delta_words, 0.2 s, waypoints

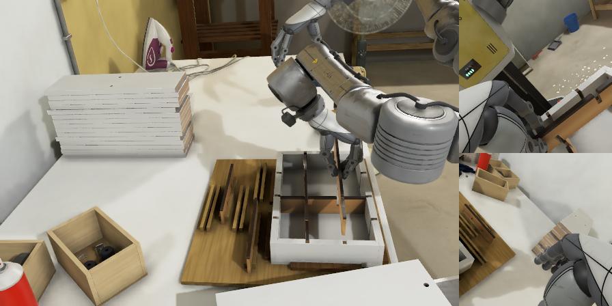R 158 407 1166, 0 100 0, -99 0 -15, 104, tips 9 -10 133, 25 112 135, 7 113 135, -11 113 131. L 197 553 829, 0 100 0, -98 0 20, 1, tips 17 -42 134, 26 -59 135, 6 -60 135, -11 -59 131. Base. Camera 676, -4 51 86, 100 9 0

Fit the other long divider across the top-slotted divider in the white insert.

R right 0 L down 3 near 1 ccw 1 close 1t500483493i497509496m500503499r500502500 B500500500
